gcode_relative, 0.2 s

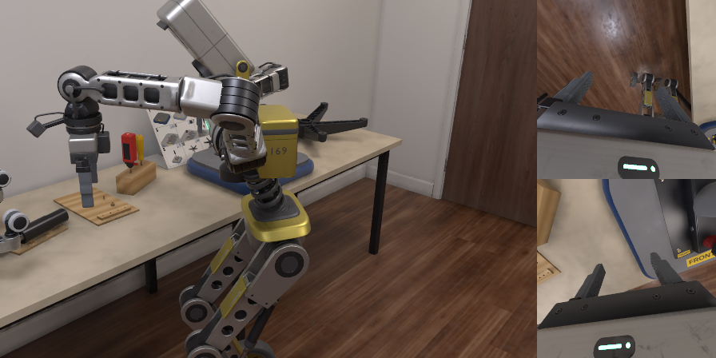R 32 -619 893, 0 0 -100, -93 -37 0, 80. L 388 382 1086, 0 0 -100, 0 -100 0, 110. Base. Camera 270 1444 1528, -21 -90 -38, -98 21 2

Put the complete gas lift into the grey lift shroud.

T1 G91 G1 X25.7 Y20.1 Z-17.5 A-0.4 B0.2 C2.9 S79.7
